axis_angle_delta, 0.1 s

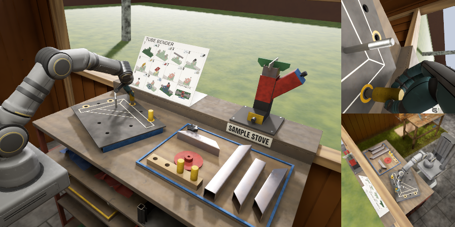R 657 66 97, 45 -16 -88, 34 94 1, 18, tips 12 25 104, 18 56 105, 3 55 105. Base. Camera -132 -738 604, 72 50 -48, 59 -80 4

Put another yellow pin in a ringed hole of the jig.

position: -0.1 0.0 -0.5; rotation: 0.76 0.61 0.22 0.1; gripper: 0.3; thumb: 0.1 1.2 -0.3; index: -0.1 -0.9 -0.2; middle: 0.0 -0.3 -0.1
base: 0.0 0.0 0.0
